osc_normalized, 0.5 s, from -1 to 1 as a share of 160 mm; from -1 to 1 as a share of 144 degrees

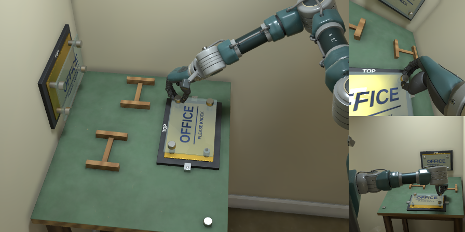R 362 -599 909, 0 1 -100, 67 -75 -1, 17, tips 15 29 124, 23 61 125, 7 61 126, -10 42 57, -22 41 52. Base. Camera 597 399 1919, -15 -67 -73, -98 21 1

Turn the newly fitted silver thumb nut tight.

[0.000, 0.004, -0.002, 0.002, 0.001, -0.420, 0.95, 0.000, 0.000, 0.000, 0.000, 0.000, 0.000, 0.000, 0.000, 0.000, 0.000, 0.000, 0.000, 0.000, 0.000, 0.000, 0.000, 0.000, 0.000]
